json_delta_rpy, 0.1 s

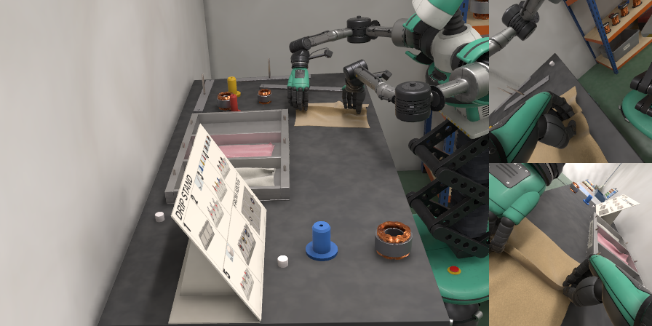R 555 -172 31, 1 1 -100, 28 96 2, 0, tips 15 40 124, 21 51 126, 3 49 125, -13 47 122, -28 48 109. L 375 -106 13, 0 -2 -100, 28 96 -2, 6, tips 17 -45 118, 21 -64 123, 4 -67 123, -12 -69 122, -28 -70 109. Base. Camera 993 1749 845, -9 -88 -46, -99 14 -7

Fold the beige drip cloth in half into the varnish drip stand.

{"left": {"position": {"x": 0.1, "y": 0.8, "z": -0.4}, "grip": 0.00, "thumb": {"thumb_x": -0.3, "thumb_y": 6.2, "thumb_z": 2.8}, "index": {"index_x": 1.1, "index_y": -2.4, "index_z": 1.3}, "ring": {"ring_x": 0.0, "ring_y": 1.7, "ring_z": 0.0}, "little": {"little_x": 0.9, "little_y": 1.0, "little_z": 0.0}}}
